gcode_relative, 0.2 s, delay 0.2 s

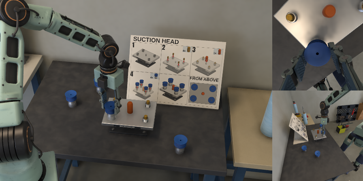R 345 -338 961, 0 0 -100, -75 -66 0, 49. Base. Camera -705 -160 1930, 74 -20 -64, -26 -97 0

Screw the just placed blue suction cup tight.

G91 G1 X0.0 Y0.0 Z0.0 A0.0 B0.0 C0.0 S64.7
